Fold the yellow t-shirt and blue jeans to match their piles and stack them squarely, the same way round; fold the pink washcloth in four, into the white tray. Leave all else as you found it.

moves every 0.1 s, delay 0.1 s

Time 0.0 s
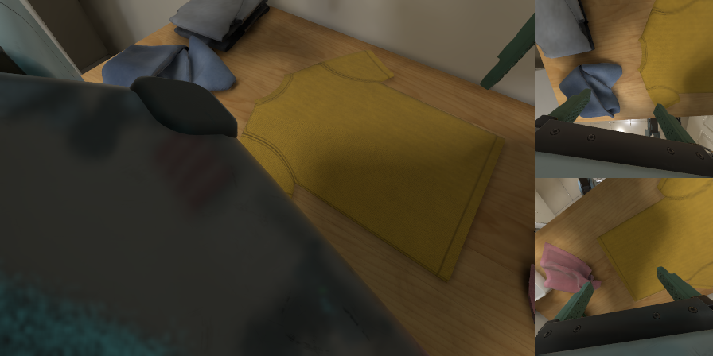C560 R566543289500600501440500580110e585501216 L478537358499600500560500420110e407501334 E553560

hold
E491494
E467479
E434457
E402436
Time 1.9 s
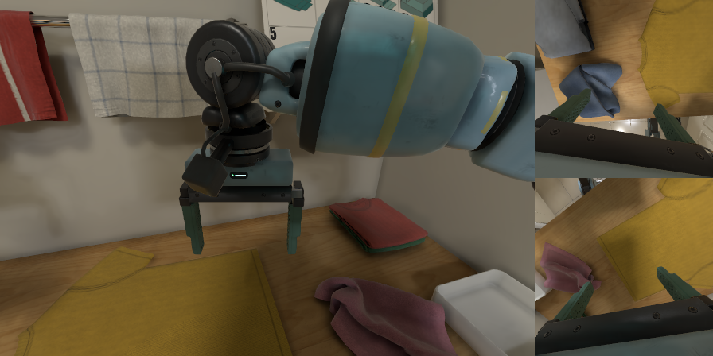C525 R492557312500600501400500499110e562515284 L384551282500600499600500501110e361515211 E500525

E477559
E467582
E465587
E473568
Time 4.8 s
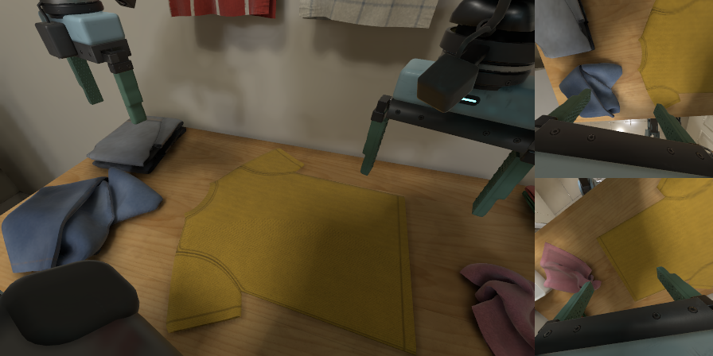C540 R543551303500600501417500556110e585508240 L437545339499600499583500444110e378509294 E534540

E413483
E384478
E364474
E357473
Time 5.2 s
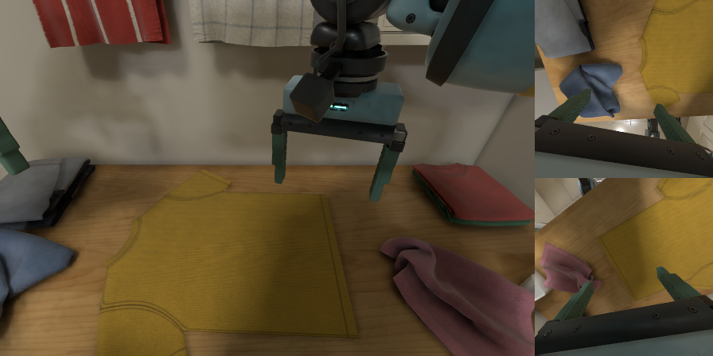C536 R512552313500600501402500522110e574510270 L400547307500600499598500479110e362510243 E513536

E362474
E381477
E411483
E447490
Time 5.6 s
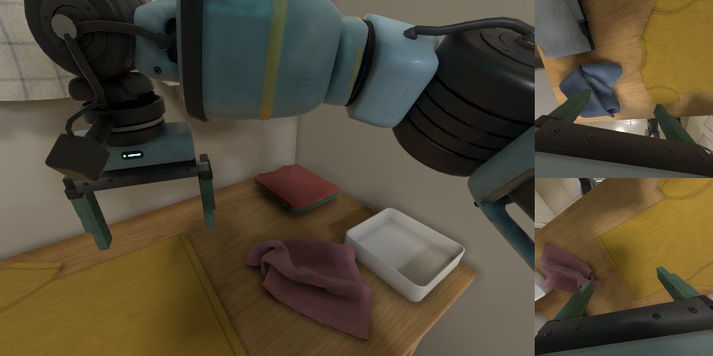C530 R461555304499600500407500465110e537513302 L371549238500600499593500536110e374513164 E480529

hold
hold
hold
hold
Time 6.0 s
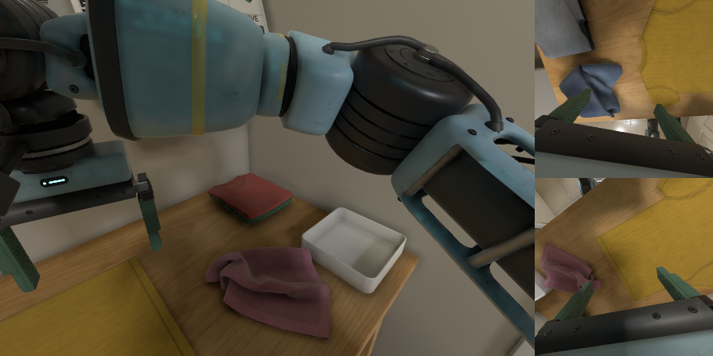C528 R451556299499600500412500453110e526514306 L370550221500600499588500548110e383514148 E472528

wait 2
E498502
E488518
E469547
E449579
E434601
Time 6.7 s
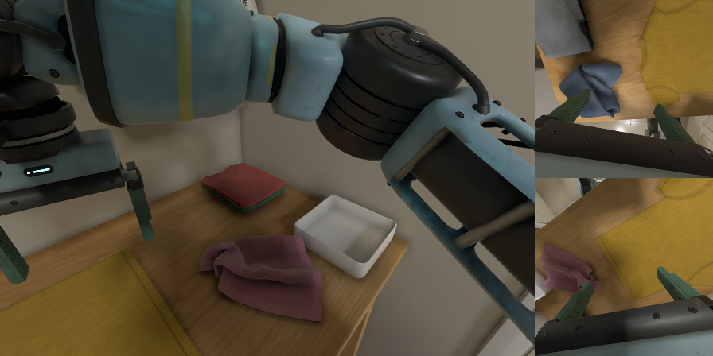C532 R448554297499600500414500449110e522512308 L370548216500600499586500552110e387512143 E469532

E432605
E443588
E464556
hold
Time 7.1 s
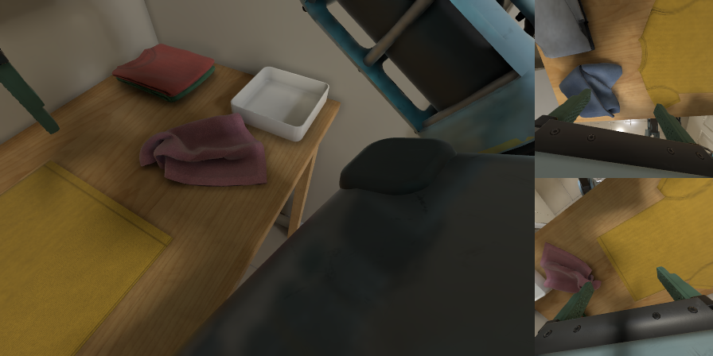C557 R430544285499600500431500428110e499502316 L377538186500600499569500573110e412502121 E454556

hold
hold
hold
hold
hold
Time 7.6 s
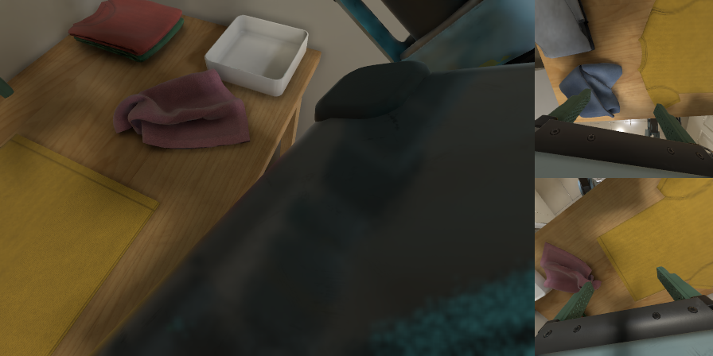C562 R427542283499600500436500424110e494500318 L380536181500600499564500577110e419500118 E450562

B500500501
B500500510
B500500526
B500500543
B500500555
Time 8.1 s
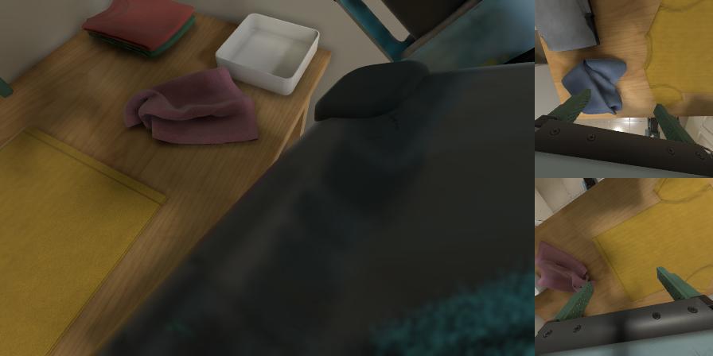C562 R427542282499600500436500424110e496500318 L380536181501600499564500577110e417500119 E450562

B500500561
B500500561
B500500554
B500500540
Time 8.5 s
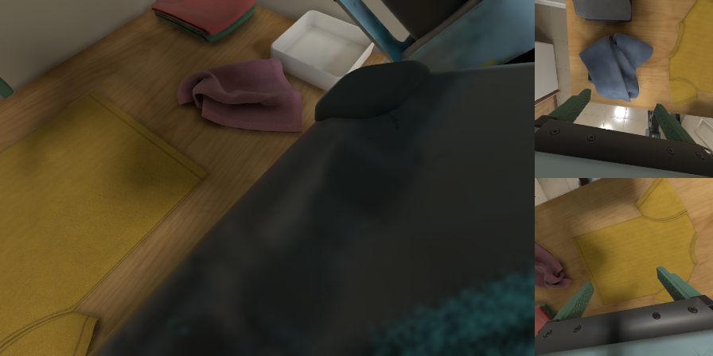C562 R427542282499600500436500424110e496500318 L380536181501600499564500577110e417500120 E450562

B500500523
hold
hold
hold
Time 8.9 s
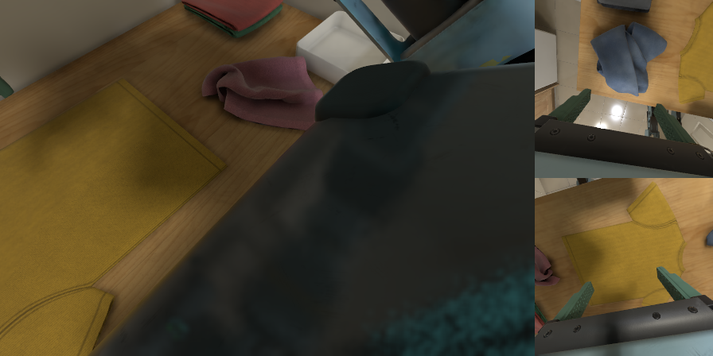C562 R427542283499600500436500424110e494500317 L380536181500600499564500577110e419500117 E450562

hold
hold
E506499
E528494
E560488
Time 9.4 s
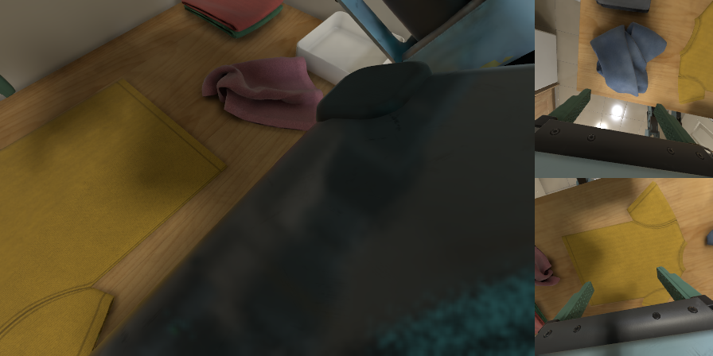C562 R427542283499600500435500424110e495500318 L379536183500600499565500576110e417500119 E451562

E594481
E619476
E629474
E624475
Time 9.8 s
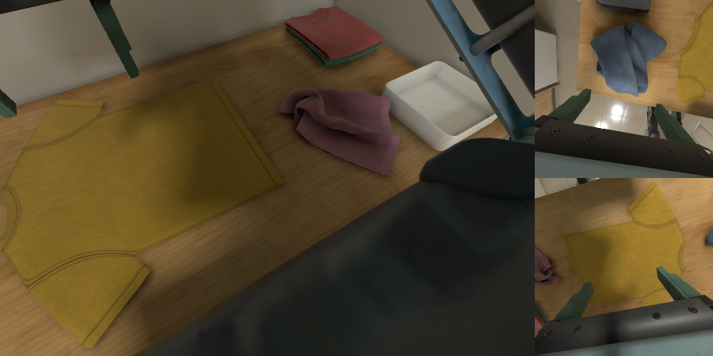C557 R454544306499600500410500456110e529502311 L370538232500600499590500545110e380502158 E474557

E604480
E570486
hold
hold
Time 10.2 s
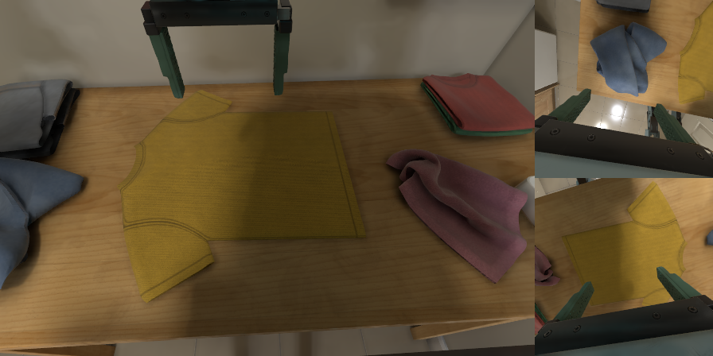C553 R489545317500600501400500497110e560503290 L383540283500600499600500504110e361503212 E498552

hold
hold
hold
hold
R501500500500501500496 L501501500500500500496
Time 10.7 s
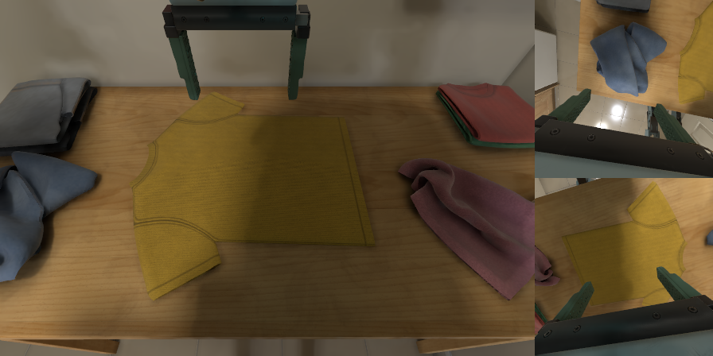C552 R492546317500600501400500500110e562504288 L384540287500600499600500501110e361504216 E500552

R505502498500504500500 L508503500500503500500
R509503496500507500496 L515506500500505500492
R513504495500510500500 L520507500500507500500
R514505494500512500494 L522509500500508500495
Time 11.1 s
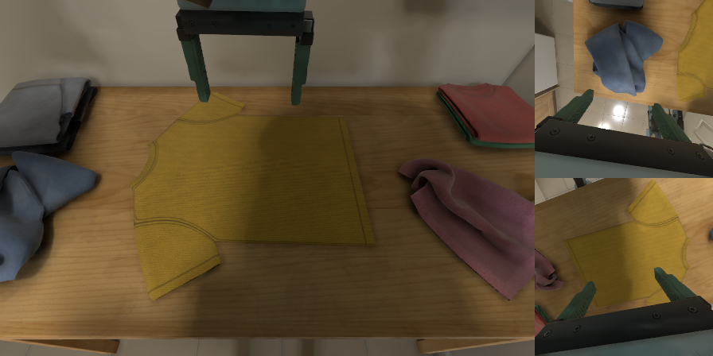C552 R494547316500600501400500507102e564504288 L389542287500600499600500496101e361503217 E500552

R515507493500513500500 L525510499500509500500
R516507493500513500494 L526511499500509500493
R517508493500514500500 L528512499500510500500
R518510492500516500493 L530514499500510499493
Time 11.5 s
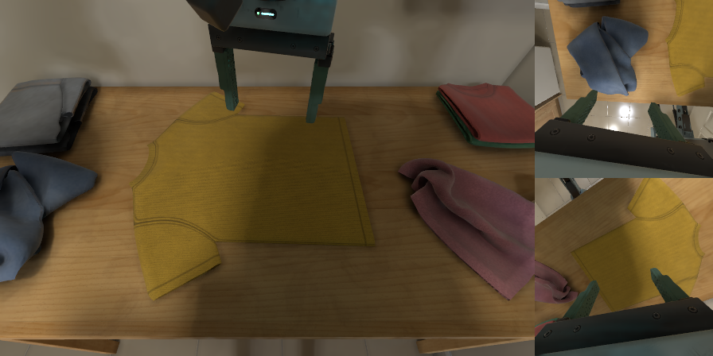C552 R501549313500600501404499527090e572503287 L400546286499600499598501482089e363500219 E500552

R519511492500517500500 L531514499500511499500
R519512492500517500493 L532515499500512500493
R519513491499517500500e520499494 L533516499500512500500
R519514491499518500493 L533517498500512499493
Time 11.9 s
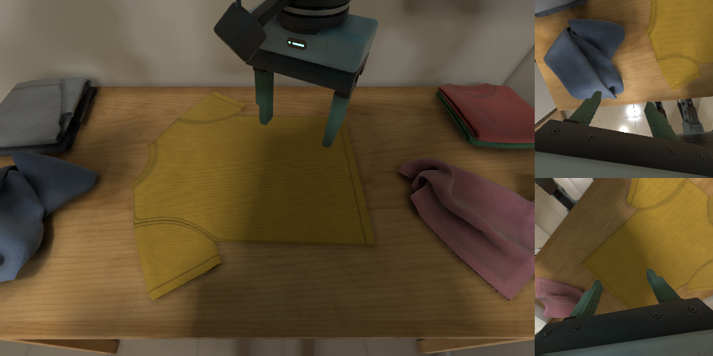C552 R509555309500600501414499551076e582504286 L413553286499600499594501465075e366496225 E500552

R518514491500518500500 L532518498500512499500
R519515491500518500492 L533518498500513500492
R519516492500519500500 L533518497500513500500
R519517492500519500493 L533519497500512499493
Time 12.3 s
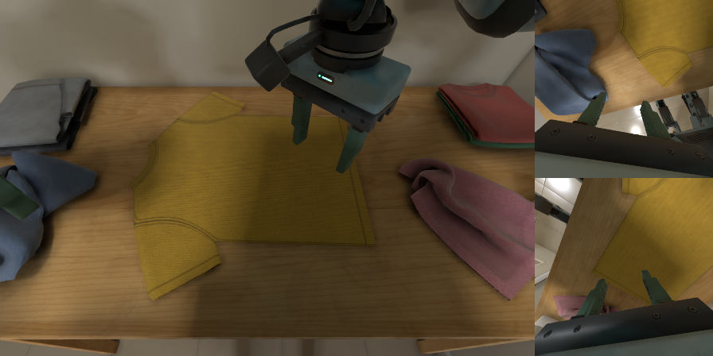C552 R518561305500600501431499573061e590505283 L428560285499600499585500448060e372490233 E500552

R517517491500518500500 L532519497500512499500
R517517491500518500493 L531519497500512499493
R517517492500518500500e515502493 L531518497500512499500e515502529
R516516492500517500496e514501493 L529518497500512500496e511512533
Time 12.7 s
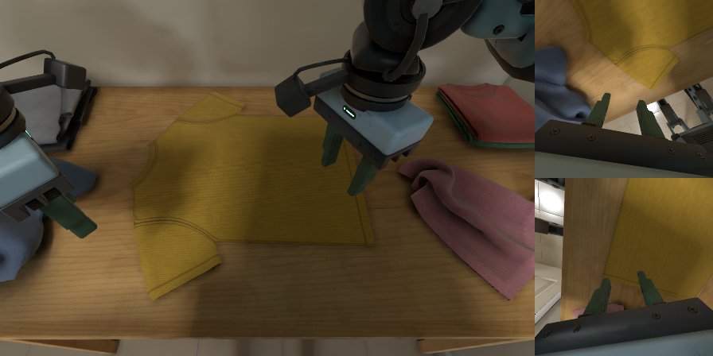C552 R525569301500600501454499589047e598507281 L442569284499600499574500433046e381486244 E500552

R515516493500516500500e514503493 L527518496500511500500e510516533
R514516493500516500497 L526518496500509499500e510518531
R513517493500515500500 L525517495500509499500e510521530
R512517494500514500500 L523516494500508500495e511521528
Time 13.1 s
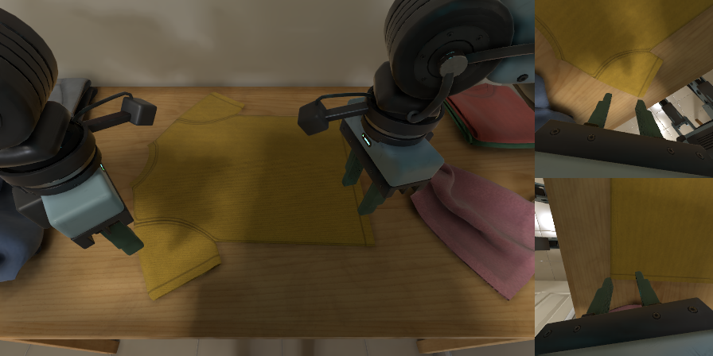C552 R532576298500600501478499598040e604508278 L454577282500600499563499422042e386492258 E500552

R511517494500513500500 L521516494500507500500e512518525
R510515495500512500496 L519515495500507499500e512517522
R508514496500511500500 L517513495500506499500e509517519
R506512496500509500500 L514511495500505500500e509517517
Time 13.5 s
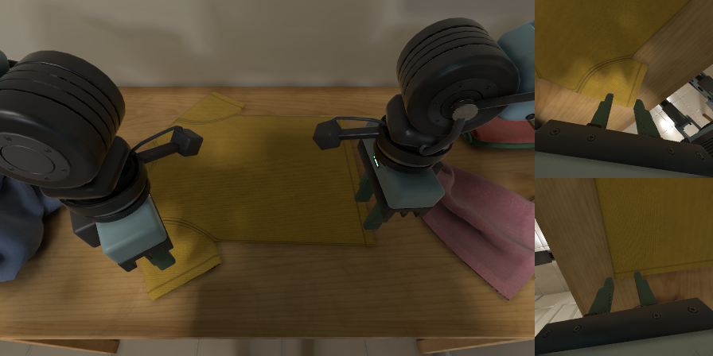C552 R537583296500600501497499600036e609511276 L463584280500600499553499415037e391500270 E500552

R504507498500505500500 L508506497500503500500e505511510
hold
hold
hold
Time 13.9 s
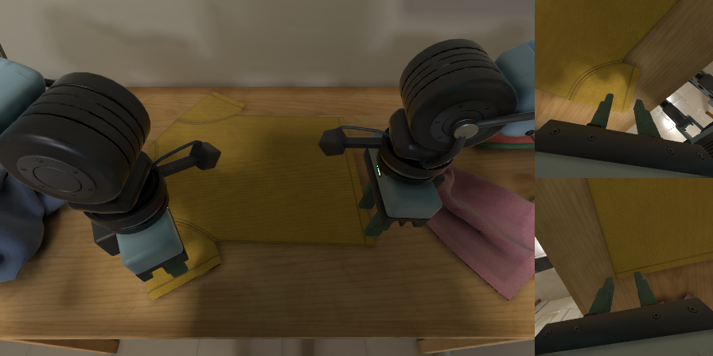C552 R538586295500600501504499600036e610512275 L466586279500600499550499414037e394505274 E500552

R500504500 L500504500e499505502
R500508500 L500508500e498510504
R500510501 L500511501e499514506
R500511501 L500512501e499515506
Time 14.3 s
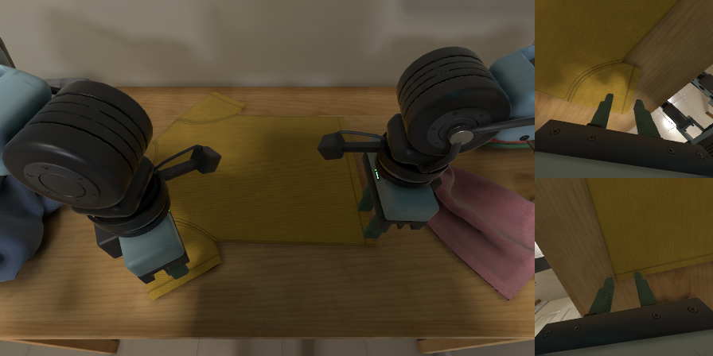C552 R538588295500600501504499600036e610513276 L466588279500600499550499414037e394507275 E500552

R500513501 L501514500e498519507
R500514501500499500500 L501514500e497521507
R500513501 L500513501e498515505
R499513501 L500513501e500510504
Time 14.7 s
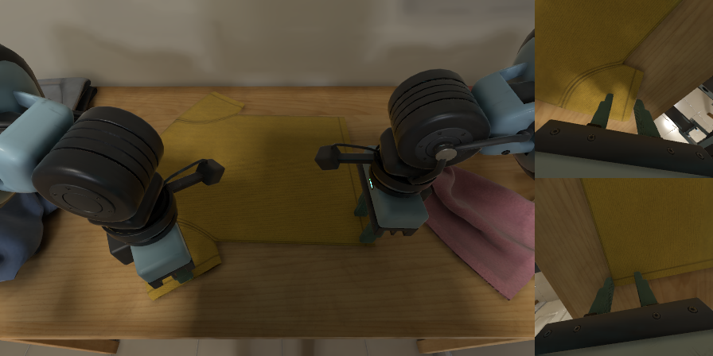C552 R538594295500600501503499600036e610516277 L466594279500600499550499414037e393515278 E500552

R500511501 L500512500e501506503
R500509501 L500509500e500504502
R500505500 L500505500e502505502
L500502500500500500497e501503501
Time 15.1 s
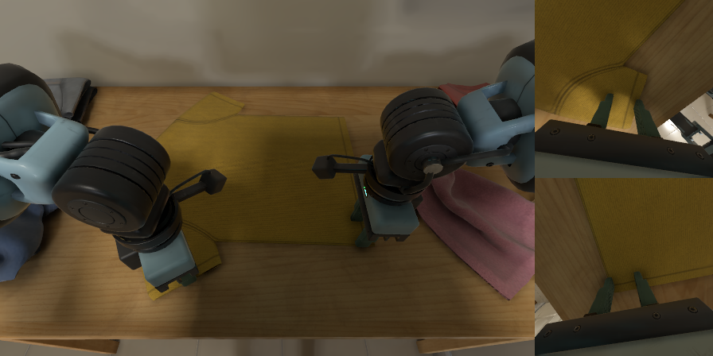C552 R538598296500600501503499600036e609518279 L466598279500600499550499414037e393518280 E500552

L500502500500500500508
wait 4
R500503500 L500502500
R500504500 L500503500
hold
hold
R500504501499500500493 L499503501500500500494
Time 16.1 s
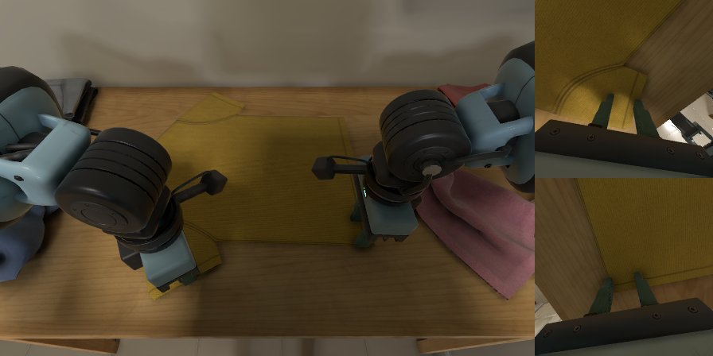C552 R538598296500600501503499600036e609518279 L466598279500600499550500414035e393519280 E500552

R500504503499500500490 L498503503500500500490
R500504503499500500493 L498503504
R501504504500500500490 L498503504500500500492
R501504504 L498503504
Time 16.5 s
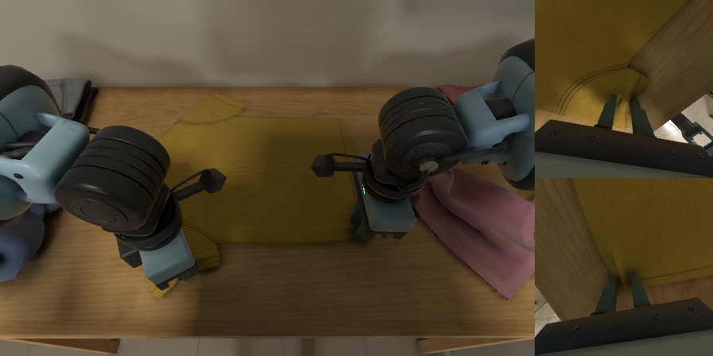C552 R538598297500600501503499600017e609518279 L466598280500600499550500414019e393519280 E500552

R501503504499500500495 L497503504500500500494
R500503504 L497503505
R500503504500500500496 L497503504500500501496
R501503505500500500500 L497503504
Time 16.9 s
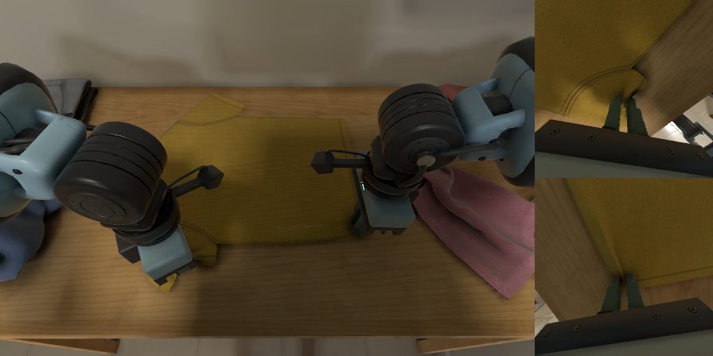C552 R538598298500600501503499600006e608519279 L465598282500600499550499414007e392519279 E500552

R501503504 L498503504
R500503504
R500503503 L498502502
hold
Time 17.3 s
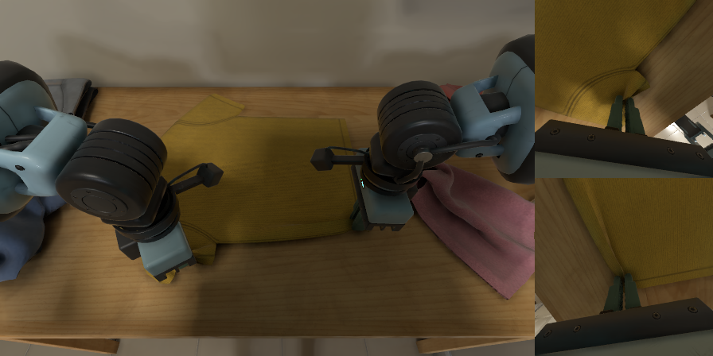C552 R538598300500600501503499600006e608519280 L464598282500600499550500414007e392519279 E500552

hold
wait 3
R501500501 L500496502499503501500
R501498502 L500489504499506502500
R500495502500500500495 L500485506499507503495
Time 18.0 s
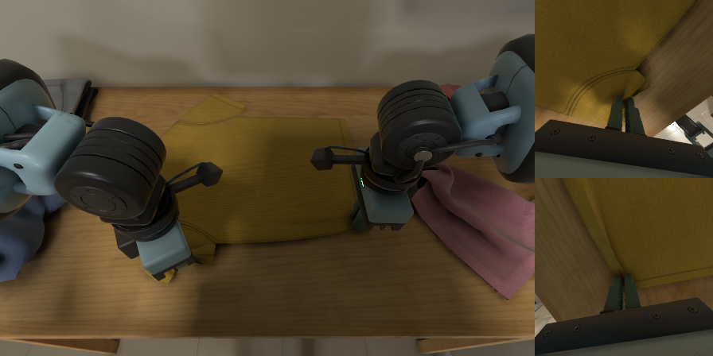C552 R538598299500600501503499600006e608519279 L464598283499600499549499413006e392519279 E500552

R500493502 L500482507499508503500
R500492503 L500481508499509503500
R500492504 L501481511499510504500e506492501
R500492504 L501481514499510504500e507494502
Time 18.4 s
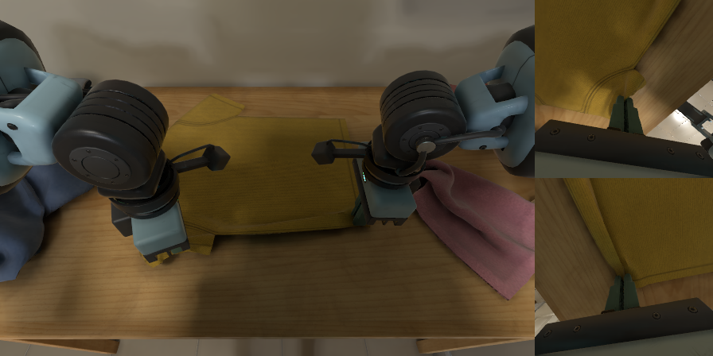C552 R538595300500600501503499600004e608518279 L464590286495600498538500407003e394514278 E500552

R501492505 L501481516499510504500e507497503
R501492505 L501482519500511504500e505514508
R500493506 L501485519500511504500e502541514
R500494508 L499492513499507503500e500543512
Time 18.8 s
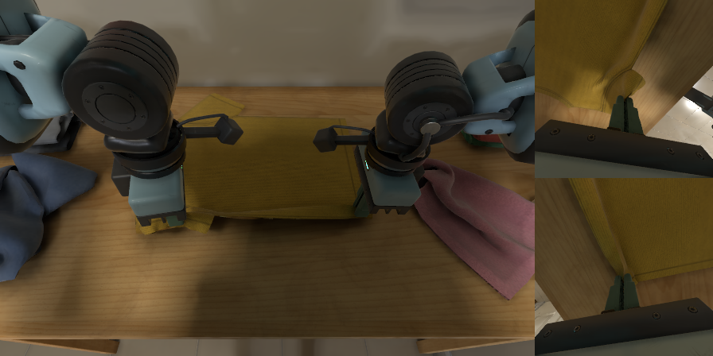C552 R538592302500600501503499600004e608516278 L465582293488599498523501403003e396515280 E500552

R500495507 L498498506e500525506
R500496504 Le499507501
hold
R500500500
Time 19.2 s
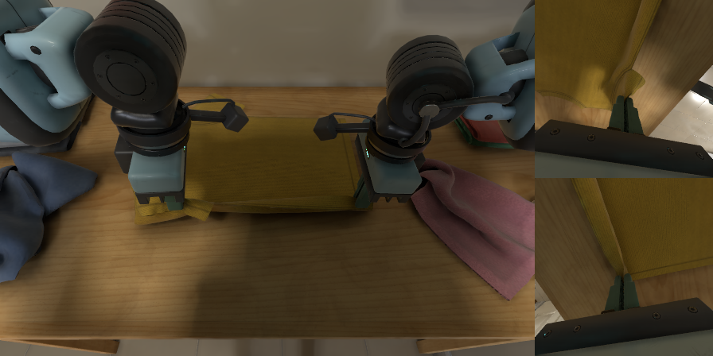C552 R538589305500600501503499600004e608515278 L464579296486599498517500401003e397526283 E500552

hold
hold
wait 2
R499500499 L500500498 B501499500
R498500497 L499500496 B503499500
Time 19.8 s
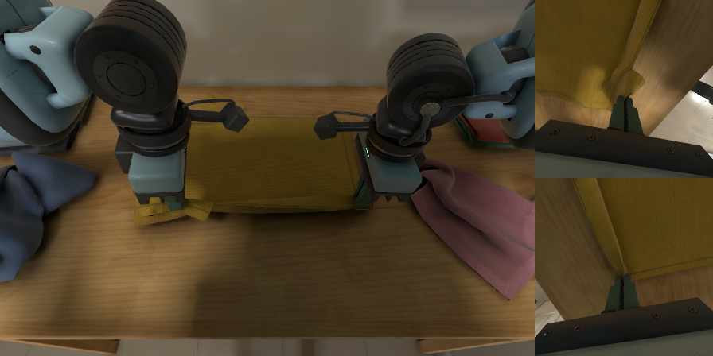C552 R538589305500600501503499600004e608515278 L464579296485599498517501401003e397526283 E500552

R498501495 L498500495 B505498500
R497501493 L496501494 B507497500
R496500491 L496501492 B509496500
R495500490 L495500490 B510495500
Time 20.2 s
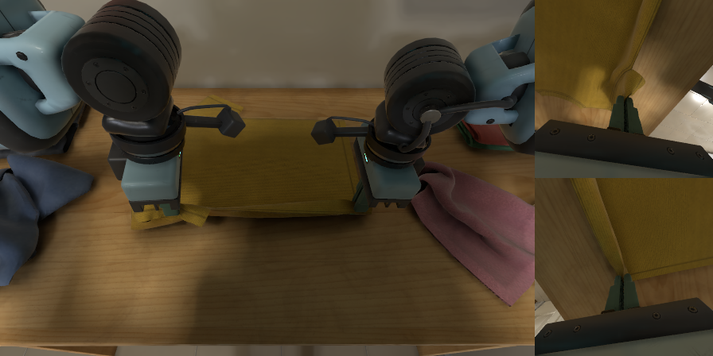C552 R537589302500600501503499600004e608515278 L463579294485599498517501401003e395526282 E500552

R495500489 L494500488 B512494500
R494500487 L494500487 B513494500
R494500487e496495501 L494500487 B513494500
R494501486e495494501 L493500487e492503495 B513493500
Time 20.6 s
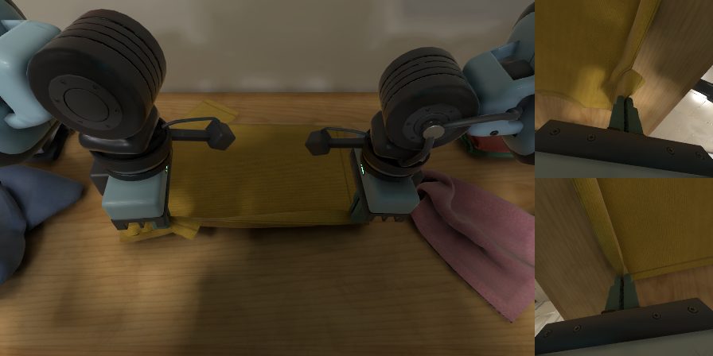C552 R535589297500600501503499600004e606515278 L461579288485599498517501401003e392525280 E500552

R494500485 L493500486 B514493499
R494500486 L494500486 B514493499
R494500487 L494500487 B514494500
R494500487 L494500487 B513494500
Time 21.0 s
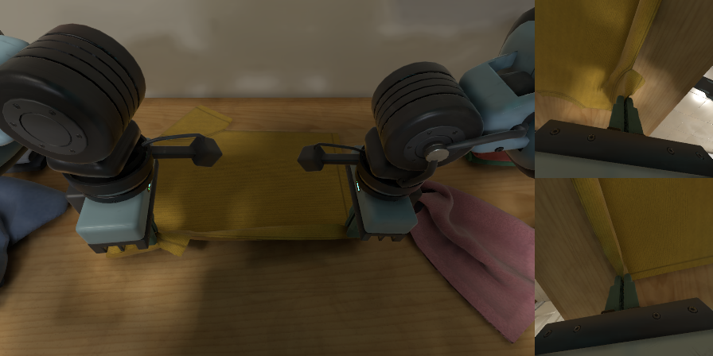C552 R532589291499600501503499600004e605513278 L458579282486599498517501401003e389525278 E500552

R494500488 L494500488 B512495500
R495500489 L495500489 B510495500
R496500491 L496500491e494502497 B509496500
R497500492 L497500492e496502498 B508496500
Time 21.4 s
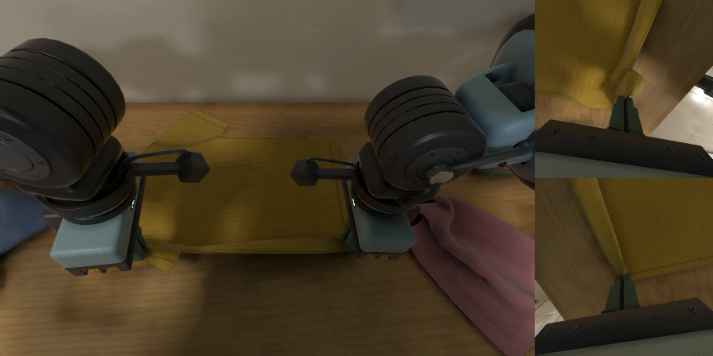C552 R530589286499600501503499600004e603512280 L456579277486599498517500401003e387525276 E500552

R497500494 L497500494e496501498 B506497500
R498500497 Le498500499 B504498500
R499500498 L499500498
hold
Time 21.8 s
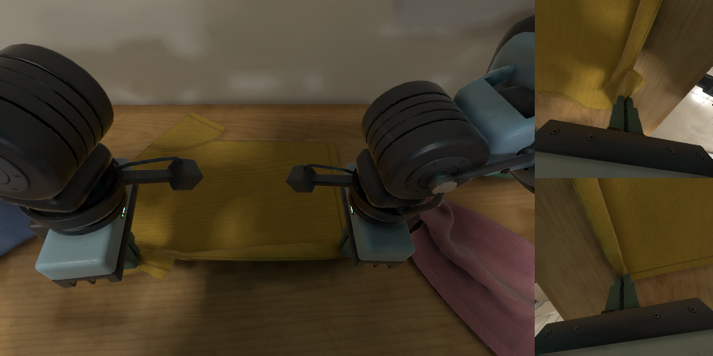C552 R528589284499600501503499600004e602512280 L455579275486599498517500401003e386525276 E500552

hold
hold
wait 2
R500499502 L500496505500503498500
R500498503 L500493510500505496500e494493493
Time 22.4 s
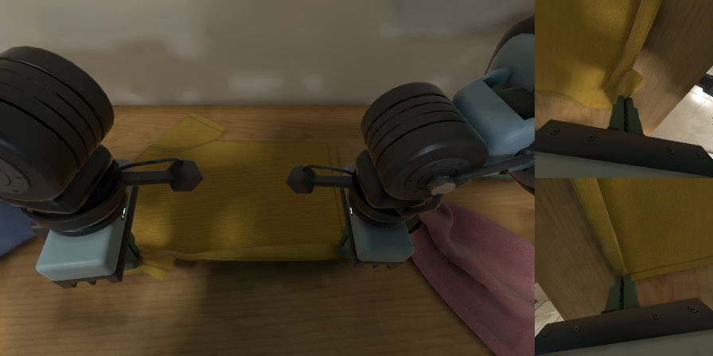C552 R528589284499600501503499600004e602512281 L455579275486599498517500401003e386525276 E500552

R500498505 L500492513500507495500e493489491
R501499506 L501492516501508495500
R501500506 L501493518501509494500
R501500506 L501495520500510494500
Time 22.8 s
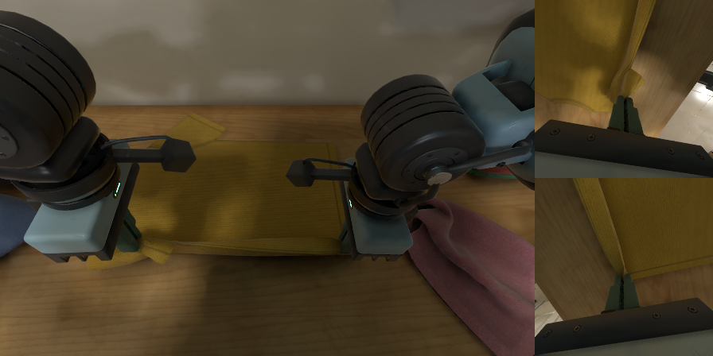C552 R529589286499600501503499600004e602512281 L455576281492600499507500400003e383523273 E500552

R500501507499500499500 L501498522500511495500
R500503508 L501501524501513497500
R500504508500500500500 L500505526501514498500e503509504
R501504507 L501509527500514499500e506511507
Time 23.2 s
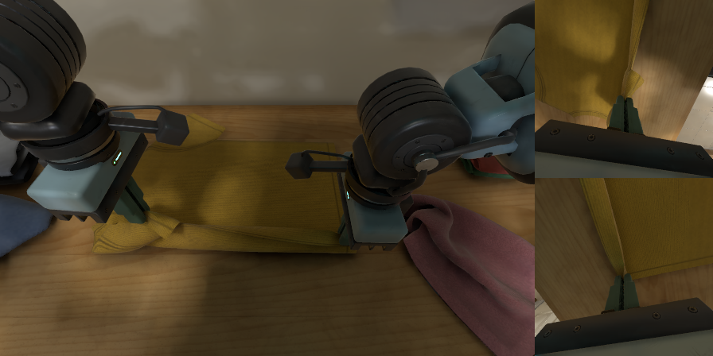C552 R529589289500600500503500600004e602513281 L455575290499600500490500400003e381524272 E500552

R501505506 L501512527500513500500e507509508
R500505505 L501513525501513500500e506507507
R500505504 L501515523501513500500e506509506
R500506503 L501519520500513500500e506506506
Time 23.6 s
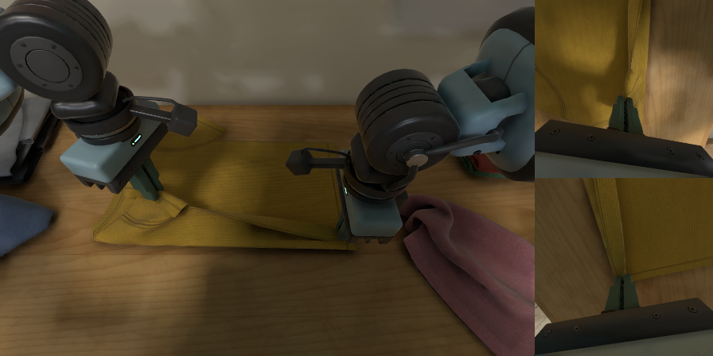C552 R529591292500600500503500600004e602514282 L455580302500600500470500405003e383528275 E500552

R500506504 L501522519501512500500e507499505
R500506503 L500524517501510500500e505502504
R500505502 L500522514501508500500e506508505
R500505500 L500520510500507500500e504510504
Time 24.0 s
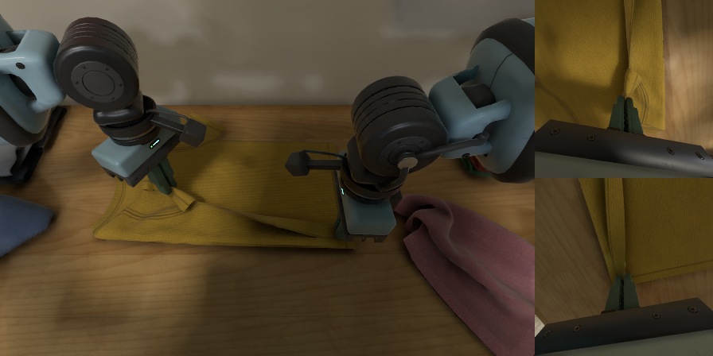C552 R529594293500600500503500600004e601516283 L455590310500600500453500411003e386530277 E500552

L500512506e501508502
R500501500 Le501503501
hold
L500499500500501500500
